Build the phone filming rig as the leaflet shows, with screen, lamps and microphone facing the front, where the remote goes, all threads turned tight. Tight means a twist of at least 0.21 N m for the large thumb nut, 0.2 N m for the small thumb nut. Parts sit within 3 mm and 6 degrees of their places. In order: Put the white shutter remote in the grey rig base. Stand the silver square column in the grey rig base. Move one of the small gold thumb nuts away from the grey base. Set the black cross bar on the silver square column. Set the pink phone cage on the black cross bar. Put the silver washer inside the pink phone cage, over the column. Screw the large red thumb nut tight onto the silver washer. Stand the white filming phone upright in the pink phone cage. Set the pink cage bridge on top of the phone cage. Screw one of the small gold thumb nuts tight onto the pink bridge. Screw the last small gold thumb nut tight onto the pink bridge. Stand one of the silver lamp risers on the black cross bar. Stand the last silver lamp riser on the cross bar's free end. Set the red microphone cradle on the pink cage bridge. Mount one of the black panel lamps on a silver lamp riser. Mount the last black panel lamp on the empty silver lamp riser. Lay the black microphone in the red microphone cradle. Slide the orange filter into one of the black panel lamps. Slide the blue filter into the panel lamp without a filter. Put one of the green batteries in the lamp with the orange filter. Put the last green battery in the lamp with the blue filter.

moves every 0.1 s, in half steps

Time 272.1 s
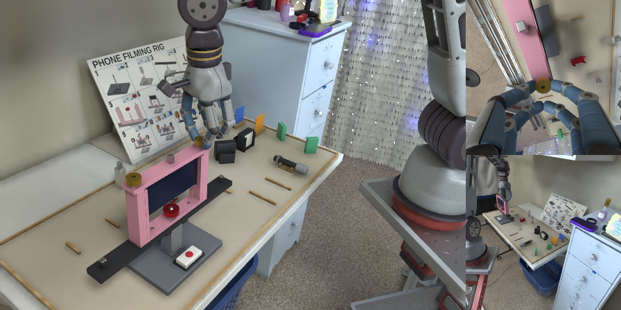C532 R490590411508599506446500584018t518483646i518517646m482506642r482494642e570487415

R503500482500622500500
R501498482500622500500
R497498482500622500500
R495500482500622500500
R491500483500622500500
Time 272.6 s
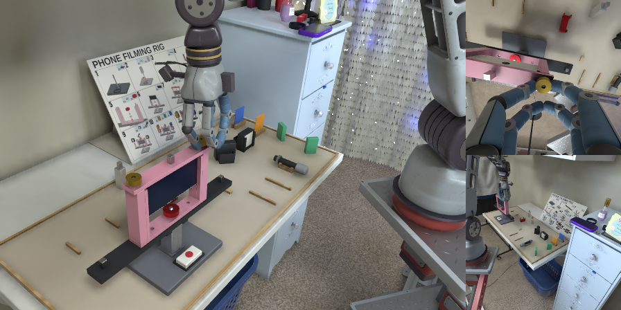C532 R490590406509599497537500593018t518484646i518518646m482506642r482494642e570487416

R489500487500624500500
R487500489500624502500
R487500493500614502500
R490500495500574500500
R496500498500532500500
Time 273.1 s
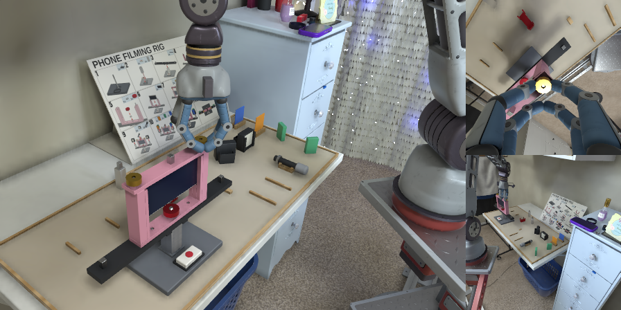C532 R487590404502599490598500522018t519484646i518518646m482506642r482494642e571487416

R500500500500506500500
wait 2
Rt500507498i500490497m500497499r500503499
Rt500499500i500499500m500499500r500501500
Ri500501500m500501500r500499500
hold
Rt500500499i500501500m500501500r500499500
Rt500499500i500501500m500501500r500499500
Rt500495500i500505500m500505501r500495501
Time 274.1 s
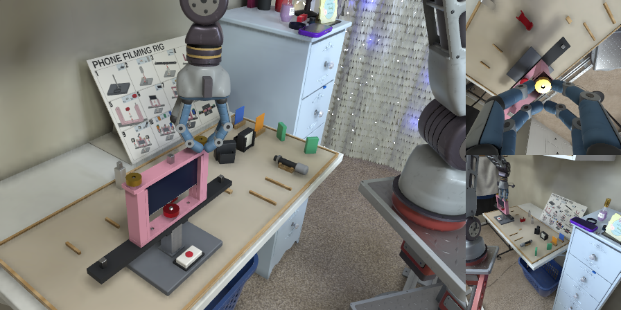C532 R487590404501599490598501521023t519481646i518519647m482508643r482492643e571487416

Rt500495500i500507500m500511502r500489502
Rt500497500i500505500m500512503r500488503
Ri500501500m500510503r500490503
R502498500500476500500i500499500m500506502
R508496503500434500500r500497501
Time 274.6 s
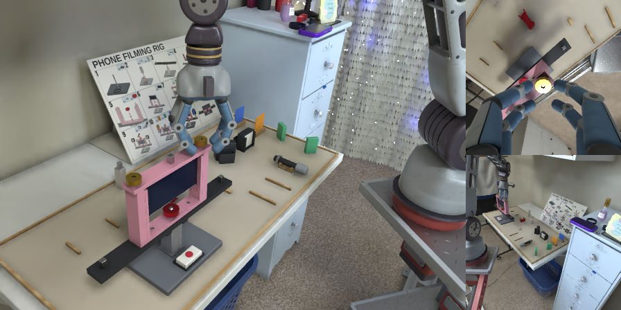C532 R488590404503600490595501532032t519476647i518524647m482522646r482478646e571487416

R511496507500400500500i500499500m500502500
R513498509500388500500r500499500
R511500511500386500500m500501500r500499500
R507500513500388500500
R503500514500388500500
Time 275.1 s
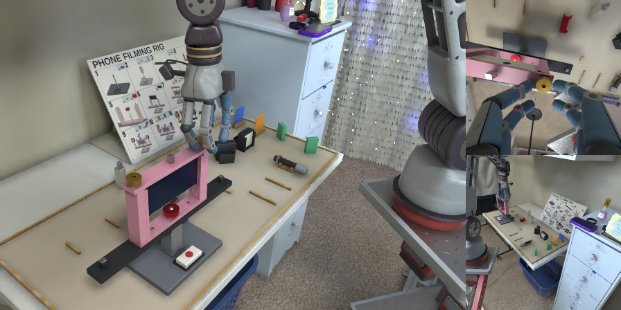C532 R490589407509600497528500596032t519476647i518524647m482523646r482477647e570487416

R501500516500388500500
R501500516500386500500
R497500516500388500500
R493498513500388500500
R491500511500388500500
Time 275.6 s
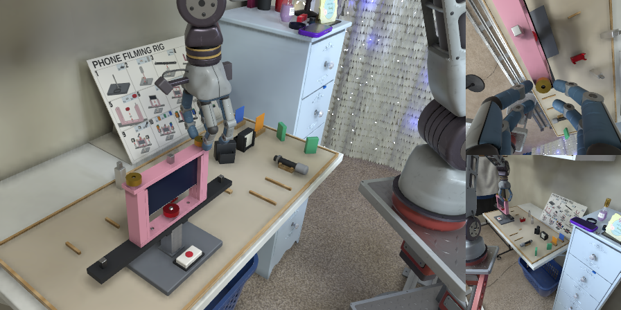C532 R489589411507600506436500577032t519476647i518524647m482523646r482477647e570487415

R489500509500386500500
R487500507500386500500
R486500505500388500500
R486504501500388500500
R488504501500412500500
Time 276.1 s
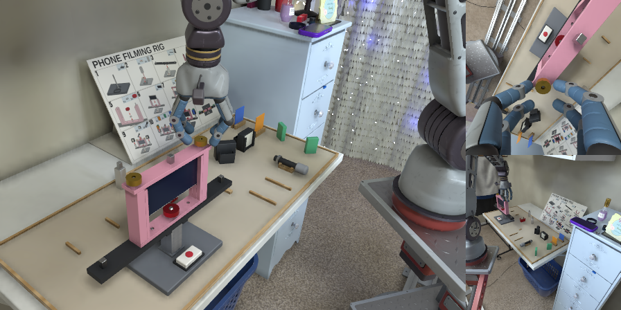C532 R486590412499599510400500490032t519476647i518524647m482523646r482477647e571487415

R494502500500452500500
hold
hold
hold
R500500504
R498502506502500502500
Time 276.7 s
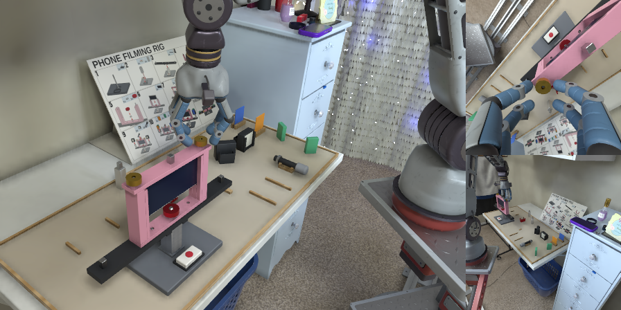C532 R485590413498599510402500478032t519476647i518524647m482523646r482477647e572486415

hold
R500500500
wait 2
Rt500504500i500497500m500497500r500503500
Rt500505500i500495500m500496500r500505500
Rt500505500m500495500
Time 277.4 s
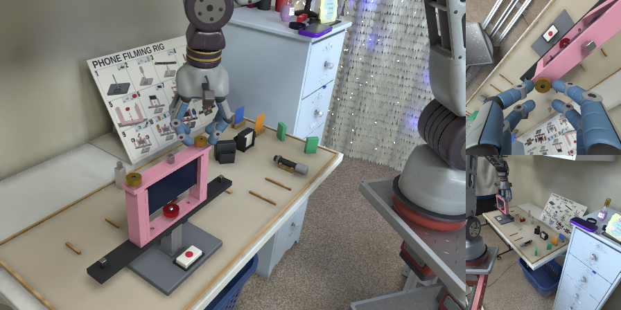C532 R485590413497599511402499478026t519480647i518521647m482521646r482479647e572486415

Rt500505500i500495500m500495500r500505500
Rt500501500i500495500m500495500r500505500
Rt500503499i500497499m500497499r500503499
Rt500508497i500489496m500491496r500509496
Rt500514494i500483492m500485493r500515493
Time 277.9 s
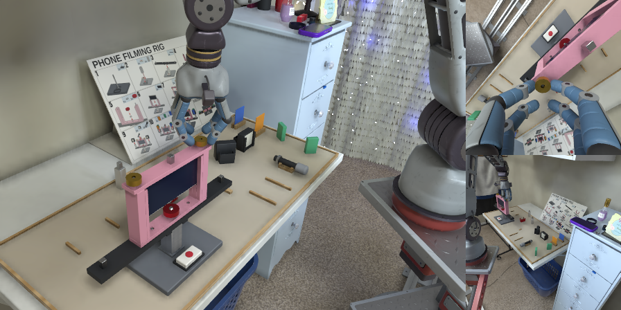C532 R485590413497599511402499478020t519482647i518518647m482514645r482486645e572486415

R504500500500526500500t500514494i500481492m500485493r500515493
R510500501498570500500t500515494i500480492m500490496
R514500499498604500500r500508497
R514500497500618500500
R513500493500620500500
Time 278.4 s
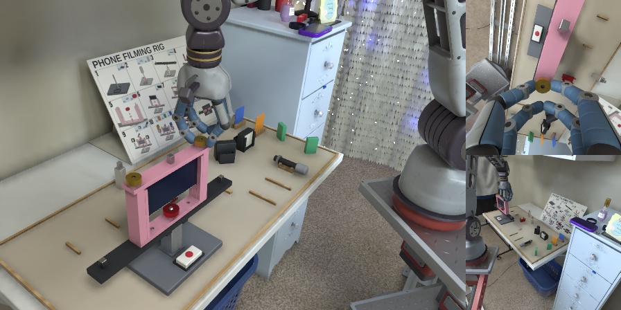C532 R488590413503599510408499538018t518483646i518517646m482506642r482494642e571487415

R511500491500620500500
R509500487500620500500
R507500487500622500500
R503500484500622502500
R499500484500622502500
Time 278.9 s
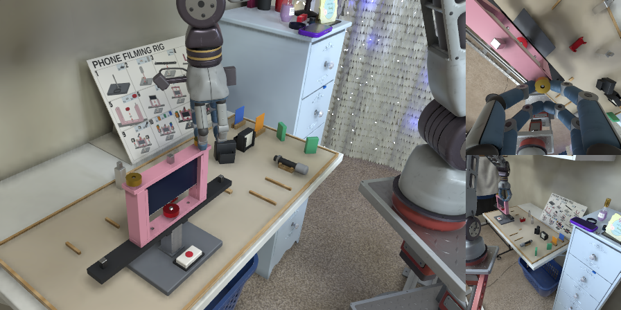C532 R491590409509600502487500599018t518482646i518516646m482506642r482494642e570487415

R495500486500622500500
R491500487500622500500
R489500487500620500500
R487500489500620502500
R488500495500596502500
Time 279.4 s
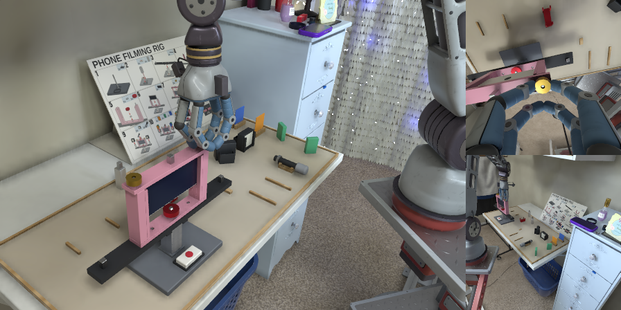C532 R489590405507600493572500569018t518483646i518517646m482506642r482494642e570487416

R492500499500552500500
R496500502500516500500
Ri499482492m500493497r500507497
hold
Rt500511496i500486495m500495498r500505498
Rt500504499i500495498m500498499r500502499
Rt500499500i500500501m500501500r500499500
Ri500501500
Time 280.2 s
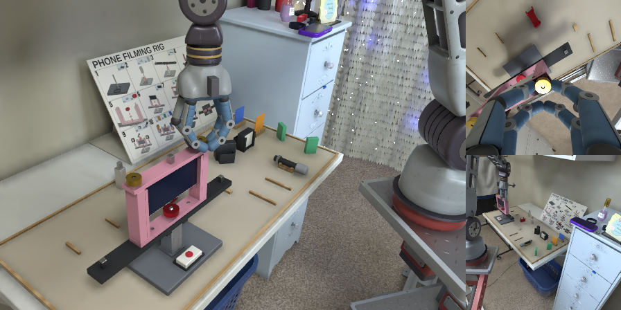C532 R488590404503600491591501541020t518482647i518518647m482507643r482493643e571487416

R500500502t500499500m500501500r500499500
Rt500499500m500501500
Rt500497500i500502500m500503500r500497500
Rt501494500i500505500m500509502r500491502
Rt501496500m500511503r500488503
Rt500499500i500503500m500511503r500489503
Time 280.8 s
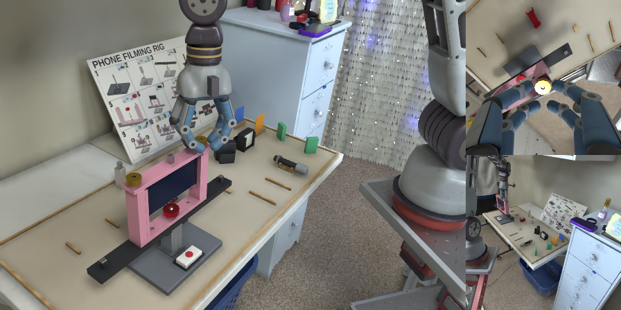C532 R488590405503600491591501541030t518476647i518522647m482513644r482487644e571487416

R500500502500494500500t500501500i500501500r500492502
R506498504500456500500m500505501
R510496507500414500500
R511496509500388500500
R509500513500384500500r500499500
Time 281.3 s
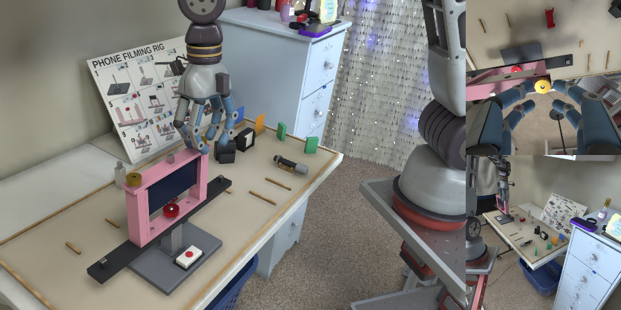C532 R489589406507600494561501579031t518476647i518523647m482523646r482477646e570487416

R507500515500386500500
R503500516500386500500
R499500516502386500500
R497500516502386500500
R495500514500386500500
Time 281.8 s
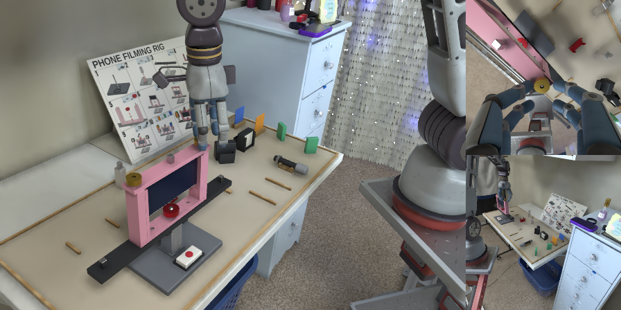C532 R490589410509600503476499597031t518476647i518523647m482523646r482477646e570487415

R491500513500386500500
R489500511502384500500
R487500507502384500500
R486500505500386500500
R484500503500386500500
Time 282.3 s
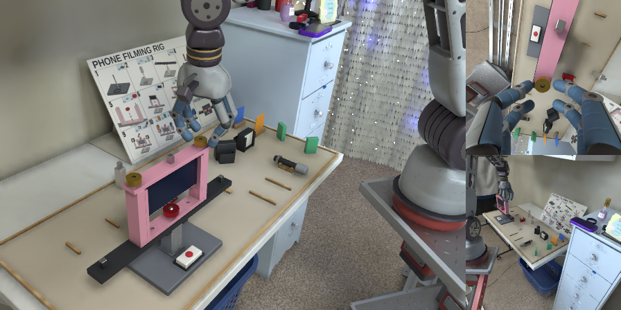C532 R487589413501599510403499523031t518476647i518523647m482523646r482477646e571487415

R486502501500386500500
R486502497502392500500
R490502497502430500500
R496500498500470500500
hold
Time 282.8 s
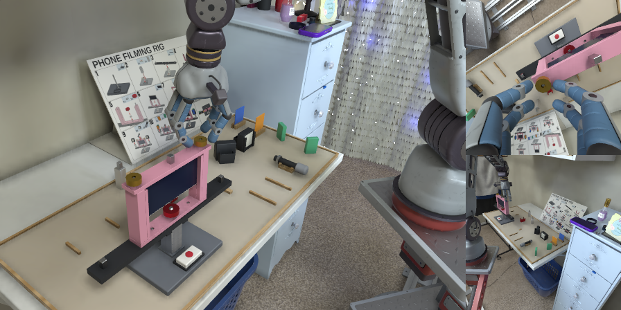C532 R484590413494599510411499454031t518476647i518523647m482523646r482477646e572486415

hold
hold
Rt500504500i500496500m500497500r500503500
Rt500506500i500493500m500494500r500506500
Rt500506500i500495500m500491500r500510500
Rt500506500i500495500m500496500r500505500
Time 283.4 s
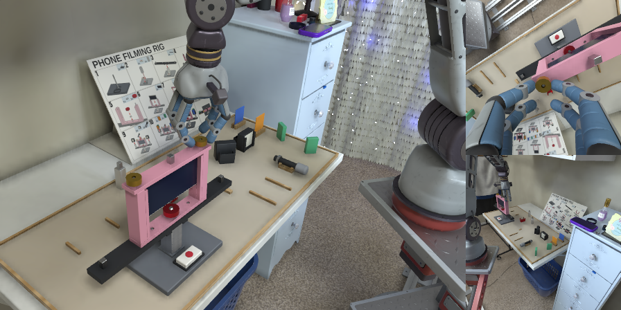C532 R484590413494599509412499453022t518482647i518519647m482518646r482482647e572486415

Rt500501499i500500499m500496500r500505500
Rt500506498i500491497m500494498r500506498
Rt500515493i500478490m500481491r500519491
Rt500523489i500467483m500472484r500528484
Rt500523489m500478487r500522487
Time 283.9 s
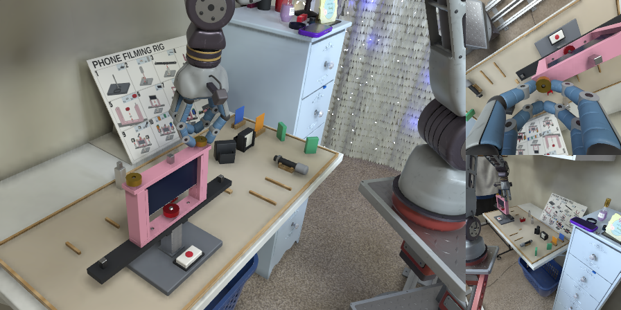C532 R484590413494599509412499453018t518484646i518518646m482506642r482494642e572486415

Ri500468485m500481491r500519490
R502500500500514500500t500522490i500469485m500482491r500518490
R504500500500538500500t500521490i500470485
R508500503500560500500t500521491i500471486m500483491r500517491
R508500503500568500500t500520491m500484491r500516491
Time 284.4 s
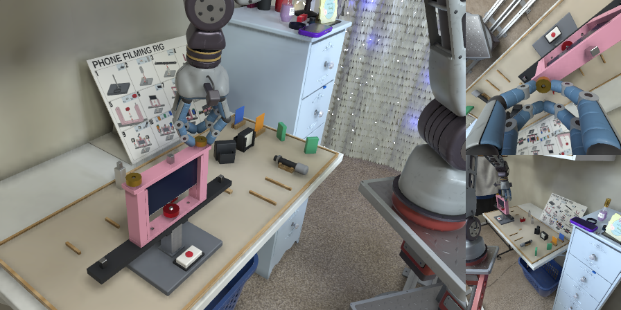C532 R485590413496599510403499474017t518484646i518517646m482505642r482495642e572486415

R508500501500568500500i500472487m500485492r500516492
R508500499500568500500t501519491r500515492
R506500498500556500500t501519492i500473488m500486493
R502500500500530500500i500474488
R500500500r500514492
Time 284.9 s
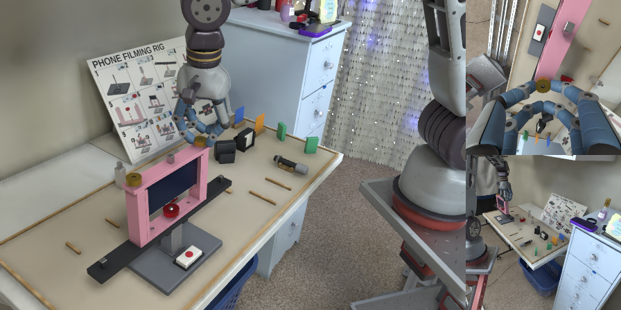C532 R487590413502599511403499522018t518483647i518517646m482505642r482495643e571487415

Ri500475489r500514493
hold
R500500500500504500500t500518492i500476489m500488493r500513493
R502500498500526500500
R506502498500550500500i500476490m500488494
R506502496500566500500t501518492
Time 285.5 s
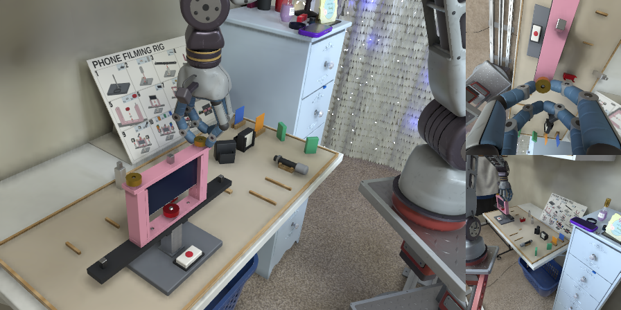C532 R488590413503599510406499533018t517483647i518517646m482505642r482495643e571487415

R506500496500566500500i499476489
R504500496500544500500i499476489m500487494
hold
hold
hold
